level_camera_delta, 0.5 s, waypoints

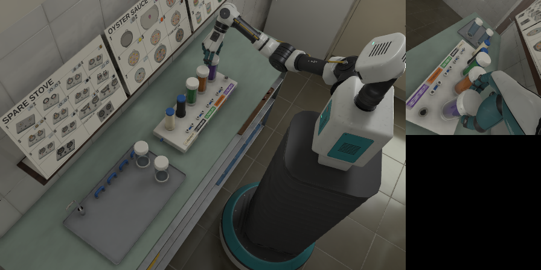R 145 1297 1185, 0 100 1, -57 1 -82, 52, tips 15 13 124, 24 79 125, 6 80 125, -10 41 63, -21 39 57. Base. Camera 1485, 6 86 51, 100 -8 0

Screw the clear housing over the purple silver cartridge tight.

R500500500499609500486t500513498i499492499m500491498r500500496l500501497 B500500500
